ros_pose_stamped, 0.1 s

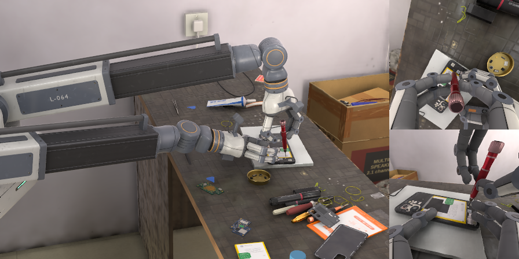R 690 472 30, 83 48 -27, 53 -83 14, 60, tips 0 -39 137, 12 38 139, -12 38 139. L 723 455 75, 16 7 -98, -60 -79 -15, 8, tips 0 13 130, 12 -12 131, -12 -12 131. Camera 944 -1046 875, -26 85 -46, 95 30 1
right_pose: {position: {x: 0.6903, y: 0.4721, z: 0.0295}, orientation: {x: -0.750, y: -0.264, z: -0.595, w: 0.113}}
right_gripper: {position: 0.0602}
right_thumb: {thumb_x: 0.0000, thumb_y: -0.0392, thumb_z: 0.1374}
right_index: {index_x: 0.0115, index_y: 0.0379, index_z: 0.1386}
right_middle: {middle_x: -0.0115, middle_y: 0.0382, middle_z: 0.1386}
left_pose: {position: {x: 0.7227, y: 0.4545, z: 0.0749}, orientation: {x: -0.943, y: 0.321, z: -0.066, w: 0.057}}
left_gripper: {position: 0.0082}
left_thumb: {thumb_x: 0.0000, thumb_y: 0.0133, thumb_z: 0.1297}
left_index: {index_x: 0.0115, index_y: -0.0118, index_z: 0.1307}
left_middle: {middle_x: -0.0115, middle_y: -0.0121, middle_z: 0.1308}

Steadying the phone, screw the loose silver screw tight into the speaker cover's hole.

right_pose: {position: {x: 0.6904, y: 0.4722, z: 0.0283}, orientation: {x: -0.750, y: -0.266, z: -0.596, w: 0.111}}
right_gripper: {position: 0.0606}
right_thumb: {thumb_x: 0.0000, thumb_y: -0.0393, thumb_z: 0.1380}
right_index: {index_x: 0.0115, index_y: 0.0378, index_z: 0.1385}
right_middle: {middle_x: -0.0115, middle_y: 0.0381, middle_z: 0.1385}
left_pose: {position: {x: 0.7228, y: 0.4545, z: 0.0762}, orientation: {x: -0.993, y: 0.088, z: -0.076, w: 0.037}}
left_gripper: {position: 0.0075}
left_thumb: {thumb_x: 0.0000, thumb_y: 0.0122, thumb_z: 0.1296}
left_index: {index_x: 0.0115, index_y: -0.0115, index_z: 0.1310}
left_middle: {middle_x: -0.0115, middle_y: -0.0124, middle_z: 0.1305}
